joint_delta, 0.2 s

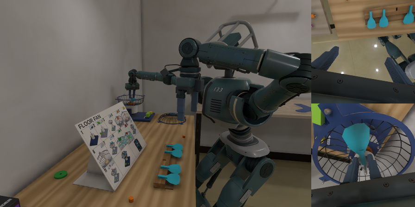R joints 113 65 -113 38 -94 86 51, 450 -716 195, 4 -26 -97, 98 19 0, 22. L joints 150 56 -123 105 -56 101 -2, 380 291 330, 0 -1 -100, -71 -71 0, 110. Torso joints 299. Base. Camera 635 856 507, -24 -94 -23, -97 25 0

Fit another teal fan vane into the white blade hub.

R552521504569475547525508
